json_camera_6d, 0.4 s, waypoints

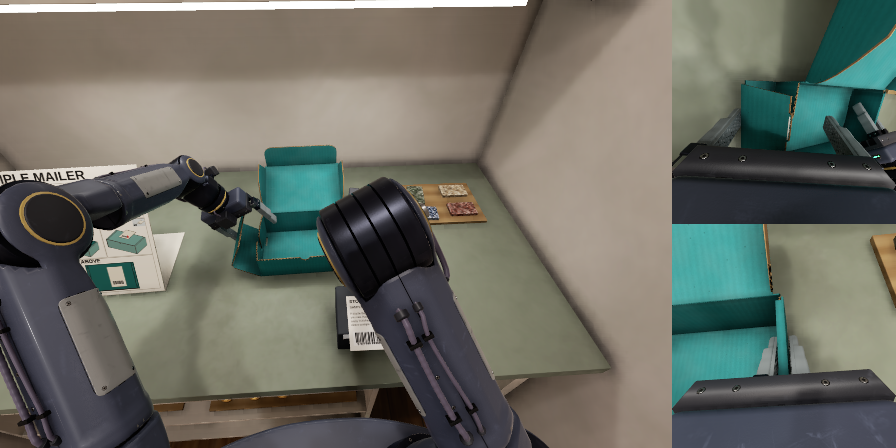R 29 20 827, -6 1 100, 100 -6 6, 13. L -213 8 784, 44 46 77, 88 -38 -27, 108. Base. Head -4 46. Camera 1505, 0 -69 -72
{"right": {"position": [0.029, 0.020, 0.827], "rotation": [-0.057, -0.998, 0.004, 0.996, -0.056, 0.064], "gripper": 0.013}, "left": {"position": [-0.213, 0.008, 0.784], "rotation": [-0.168, -0.800, 0.576, 0.882, -0.383, -0.275], "gripper": 0.108}, "base": [0.000, 0.000, 0.000], "head": [-0.068, 0.803]}

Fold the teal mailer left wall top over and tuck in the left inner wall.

{"right": {"position": [0.030, 0.027, 0.837], "rotation": [-0.052, -0.998, -0.020, 0.997, -0.053, 0.059], "gripper": 0.013}, "left": {"position": [-0.186, -0.008, 0.769], "rotation": [-0.256, -0.818, 0.515, 0.760, -0.500, -0.416], "gripper": 0.072}, "base": [0.000, 0.000, 0.000], "head": [-0.069, 0.803]}
